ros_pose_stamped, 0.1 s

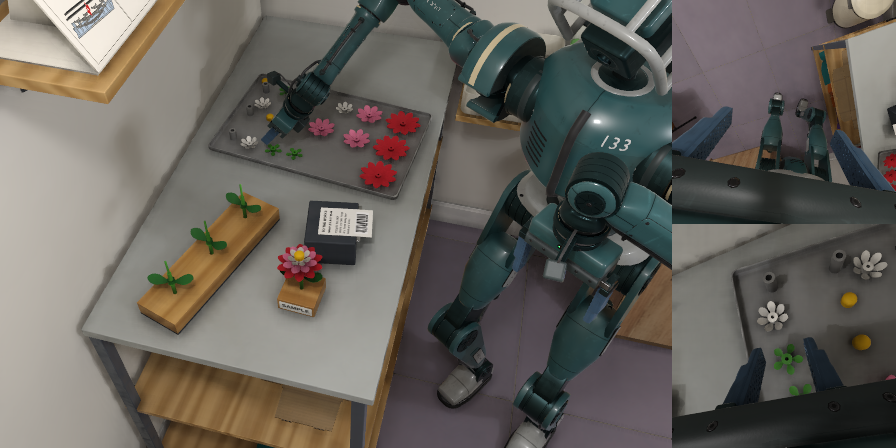R 251 -684 62, 21 -52 -82, -93 -38 0, 44. L 390 147 400, 0 0 -100, 0 -100 0, 110. Base. Camera 997 346 1197, -44 -47 -76, -73 68 0
right_pose: {position: {x: 0.2508, y: -0.6838, z: 0.0621}, orientation: {x: 0.793, y: -0.532, z: 0.245, w: 0.167}}
right_gripper: {position: 0.0440}
left_pose: {position: {x: 0.3900, y: 0.1470, z: 0.3997}, orientation: {x: 1.000, y: 0.001, z: 0.001, w: 0.000}}
left_gripper: {position: 0.1100}
base: {forward: 0.0000, left: 0.0000, turn_left: 0.000}

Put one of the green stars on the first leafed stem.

right_pose: {position: {x: 0.2507, y: -0.6840, z: 0.0537}, orientation: {x: 0.793, y: -0.532, z: 0.244, w: 0.167}}
left_pose: {position: {x: 0.3900, y: 0.1473, z: 0.3997}, orientation: {x: 1.000, y: 0.001, z: 0.001, w: 0.000}}
